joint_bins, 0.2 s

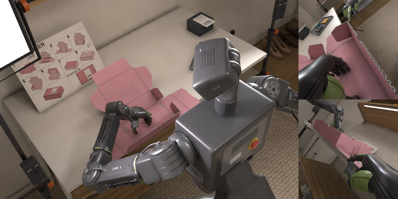R joints -36 47 6 103 143 -43 -111, 316 -273 763, 44 51 -74, 50 56 67, 0, tips 33 78 95, 29 110 122, 5 40 64, -10 38 59, -22 38 54. L joints 47 33 -56 99 78 -70 -38, 429 57 817, 1 0 -100, -5 100 0, 61, tips 16 -9 124, 21 -85 125, 4 -85 125, -12 -88 122, -27 -87 110. Torso joints 391. Base. Camera -431 566 2017, 58 -38 -72, -62 -78 -9

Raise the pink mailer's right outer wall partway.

146 125 116 114 124 125 129 0 128 128 128 128 128 128 128 128 128 128 128 128 128 128 128 128 128 128 129 128 128 129 170 128 128 128 128 128 128 128 128 128 128 128 128 128 128 128 127 128 128 128
